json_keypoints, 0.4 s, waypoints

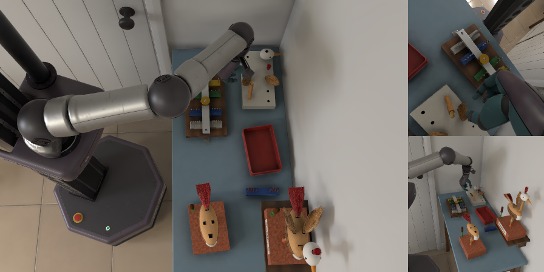R 486 422 948, 43 27 -86, -70 -50 -51, 10, tips 15 29 124, 15 64 125, 6 44 74, -10 40 66, -21 39 59. Base. Camera 569 -197 2178, -10 29 -95, 95 32 0
{"arm": {"points": [434.2, 389.3, 1051.7, 496.4, 429.3, 956.1, 475.5, 414.4, 940.9], "thumb": [14.9, 29.0, 124.1], "index": [15.1, 64.0, 125.0], "middle": [6.3, 43.7, 74.3], "ring": [-9.8, 40.2, 65.8], "little": [-21.4, 39.1, 59.2]}, "base": [0.0, 0.0, 0.000]}

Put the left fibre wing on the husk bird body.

{"arm": {"points": [440.0, 439.0, 987.3, 506.7, 474.5, 892.9, 482.4, 466.3, 877.4], "thumb": [15.1, 29.1, 124.2], "index": [14.8, 64.6, 125.0], "middle": [6.2, 43.5, 74.0], "ring": [-9.8, 40.2, 65.9], "little": [-21.2, 39.1, 59.3]}}
